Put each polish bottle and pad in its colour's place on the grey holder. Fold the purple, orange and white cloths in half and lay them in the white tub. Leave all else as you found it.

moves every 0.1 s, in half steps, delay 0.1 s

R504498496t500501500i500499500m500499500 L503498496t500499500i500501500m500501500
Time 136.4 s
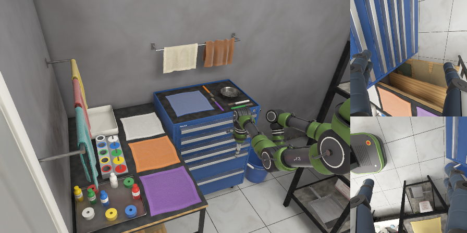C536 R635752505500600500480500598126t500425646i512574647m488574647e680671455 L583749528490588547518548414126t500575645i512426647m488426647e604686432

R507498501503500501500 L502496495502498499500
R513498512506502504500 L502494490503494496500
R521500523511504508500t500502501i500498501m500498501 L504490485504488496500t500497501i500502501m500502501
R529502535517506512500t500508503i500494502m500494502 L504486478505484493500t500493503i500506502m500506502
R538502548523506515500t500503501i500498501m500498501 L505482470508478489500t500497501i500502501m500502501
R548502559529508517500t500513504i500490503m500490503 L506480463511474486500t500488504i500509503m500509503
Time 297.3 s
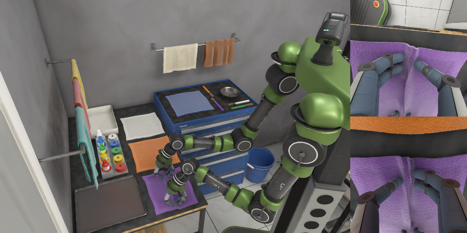C536 R486775489500600500591500540021t500480645i512518645m488518645e588723505 L501775446500600500406500465020t500520645i512483645m488482645e592729408

Rt500493501i500508501m500508501 Lt500507502i500491502m500492502
Rt500494501i500507501m500508501 Lt500506501i500492502m500493502
Rt500502499i500499500m500500501 Lt500499500i500500501m500499501
Rt500510498i500493499m500493499 Lt500491497i500506499m500505499
Rt500519493i500485496m500485496 Lt500484495i500511497m500510497
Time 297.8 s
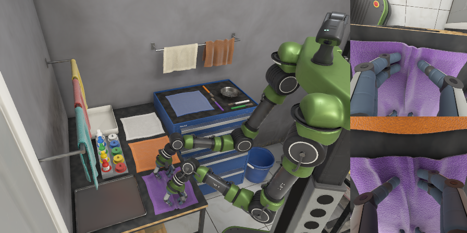C536 R486775489500600500591500540030t500476645i512523646m488523646e588723505 L501775446500600500406500465029t500525646i512478646m488478646e592729408

Rt500525489i500479493m500479493 Lt500482493i500513496m500513496
Rt500516493i500485495m500484495 Lt500490496i500510497m500510497
Rt500504500i500494499m500494499 Lt500498501i500504500m500504500
Rt500500502i500498501m500498501 Lt500503502i500501501m500500501
Rt500498502i500500501m500500501 Lt500504503i500500501m500499502
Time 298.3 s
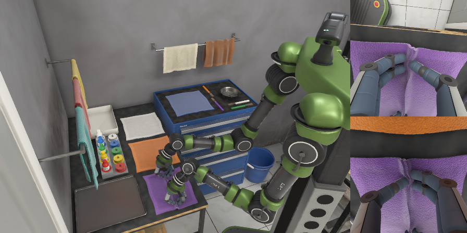C536 R486775489500600500591500540003t500491641i512511644m488511644e588724505 L502775446500600500406500465006t500510641i512487644m488487644e592729408

Rt500497502i500500501m500500501
Rt500497502i500501501m500501501 Lt500503502i500499501m500498501
Rt500500501i500499500m500499500 Lt500500501i500501501m500500501
Rt500510496i500492497m500492497 Lt500490496i500508498m500508498
Rt500521489i500483493m500483493 Lt500479489i500517493m500517493
Rt500525485i500479490m500479490 Lt500473484i500523489m500522490
Ri500479490m500479490
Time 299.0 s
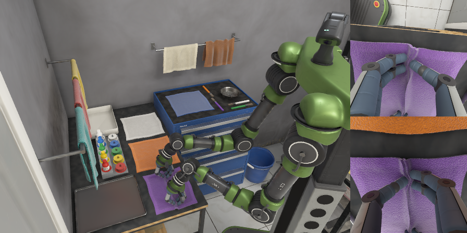C536 R486775489500600500591500540002t500491642i512510644m488510644e588723505 L502775446500600500406500465003t500510642i512489645m488490645e592729408

hold
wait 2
R502496499 L502496499
R502490499 L502492499
R502484499 L502486499
R500478500 L502480499
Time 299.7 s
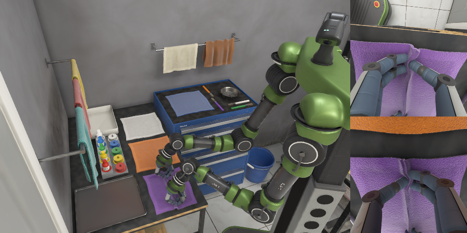C536 R486775489500600500591500540000t500491642i512509644m488509644e588724505 L502775446500600500406500465002t500509642i512490644m488491644e592729408

R502472499 L502472499
R503466501 L502468499
R503462501 L502462499
R501456502 L502458499
R500452500 L503452501
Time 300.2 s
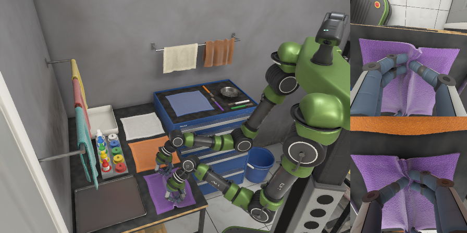C536 R486769489500600500591500541000t500491642i512509644m488509644e588723505 L502769446500600500406500465002t500509642i512491644m488491644e591729408

R502446499 L503446501
R503442501 L503442501
R503438501 L502438499
R503438501 L502436499
R502438499 L502436499
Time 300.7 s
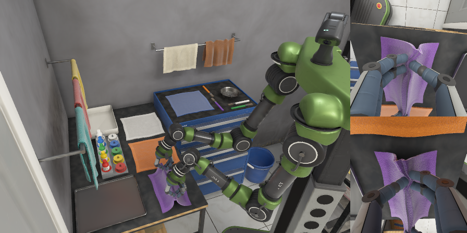C536 R486758489500600500591500540000t500491642i512509644m488509644e586723505 L502758446500600500406500465002t500509642i512491644m488491644e589728409

R502438499 L502438499
R502438499 L502440499
R503442501 L502442499
R501446502 L503446501
R501450502 L503452501
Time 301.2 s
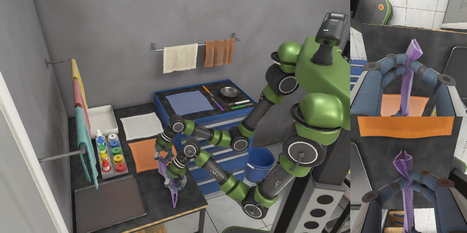C536 R486746489500600500591500540000t500491642i512509644m488509644e583721505 L502746446500600500406500465002t500509642i512491644m488491644e585727412

R502456499 L503458501
R502462499 L502464499
R502468499 L502468499
R502474499 L502472499
R503480501 L502478499
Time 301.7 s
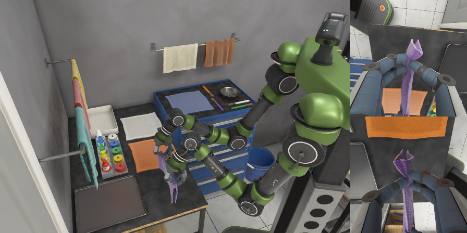C536 R486737489500600500591500540000t500491642i512509644m488509644e579719504 L502737446500600500406500465002t500509642i512491644m488491644e582726414

R503486501
hold
hold
hold
R502498499
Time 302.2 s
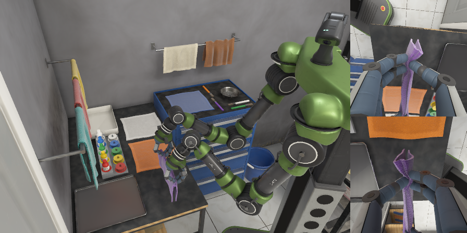C536 R486734489500600500591500540000t500491642i512509644m488509644e578719504 L502734446500600500406500465002t500509642i512491644m488491644e580725415

hold
hold
hold
hold
hold
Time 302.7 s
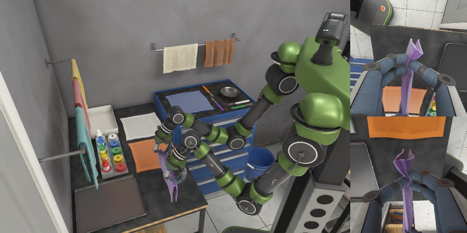C536 R486734489500600500591500540000t500491642i512509644m488509644e578719504 L502734446500600500406500465002t500509642i512491644m488491644e580725415

hold
hold
hold
hold
hold
